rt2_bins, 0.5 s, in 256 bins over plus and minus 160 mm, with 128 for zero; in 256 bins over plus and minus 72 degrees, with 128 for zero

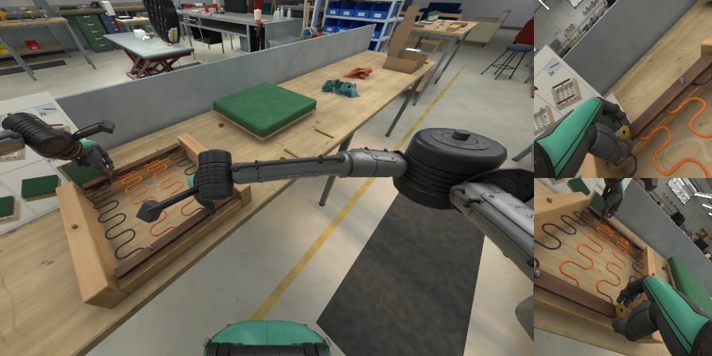R 418 151 83, 3 0 -100, 80 60 3, 26, tips 15 26 124, 24 67 125, 6 67 125, -10 42 56, -22 42 51. L 544 491 84, 1 2 -100, -82 -57 -2, 26, tips 15 -26 124, 24 -66 125, 6 -68 125, -10 -42 57, -22 -41 52. Base. Head 0 38. Camera 153 0 467, 68 0 -73, 0 -100 0

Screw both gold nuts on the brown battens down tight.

0 128 127 128 128 129 211 182 128 128 128 128 129 128 128 128 128 128 128 132 128 127 131 129 128 128 129 127 213 184 128 128 128 128 127 128 128 128 128 128 129 133 127 128 131 128 128 128 128 128
